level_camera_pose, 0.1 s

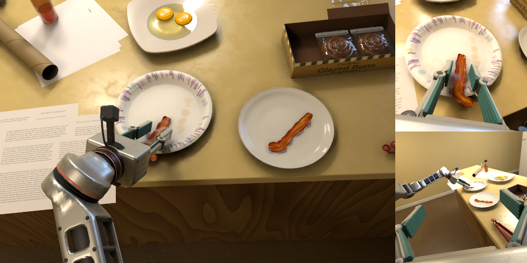R 496 444 192, -96 11 26, 26 0 96, 144. L -128 689 394, 32 64 70, 91 0 -41, 37. Camera 716, -5 87 49, 100 6 0
R624611298404511526526500596144 L468672349532564570591500459037

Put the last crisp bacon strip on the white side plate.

L468673349531564570591500459037
